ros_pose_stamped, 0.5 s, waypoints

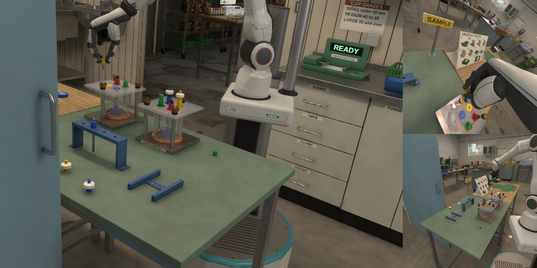R 346 -548 275, 1 -1 -100, 13 -99 1, 7, tips 21 50 177, 35 79 179, 9 78 177, -14 61 79, -31 60 72. Base. Camera 1745 91 611, -92 -16 -37, -21 97 11
pose: {position: {x: 0.3461, y: -0.5479, z: 0.2754}, orientation: {x: 0.998, y: 0.064, z: 0.003, w: 0.006}}
gripper: {position: 0.0075}
thumb: {thumb_x: 0.0206, thumb_y: 0.0498, thumb_z: 0.1767}
index: {index_x: 0.0345, index_y: 0.0792, index_z: 0.1788}
middle: {middle_x: 0.0091, middle_y: 0.0780, middle_z: 0.1773}
ring: {ring_x: -0.0141, ring_y: 0.0612, ring_z: 0.0792}
little: {little_x: -0.0312, little_y: 0.0596, little_z: 0.0721}
base: {forward: 0.0000, left: 0.0000, turn_left: 0.000}

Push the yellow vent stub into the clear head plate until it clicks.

pose: {position: {x: 0.2609, y: -0.5619, z: 0.2417}, orientation: {x: 1.000, y: 0.005, z: -0.004, w: 0.008}}
gripper: {position: 0.0000}
thumb: {thumb_x: 0.0236, thumb_y: 0.0665, thumb_z: 0.1718}
index: {index_x: 0.0318, index_y: 0.0693, index_z: 0.1757}
middle: {middle_x: 0.0087, middle_y: 0.0721, middle_z: 0.1744}
ring: {ring_x: -0.0143, ring_y: 0.0616, ring_z: 0.0788}
little: {little_x: -0.0307, little_y: 0.0595, little_z: 0.0722}
base: {forward: -0.0002, left: 0.0000, turn_left: 0.000}
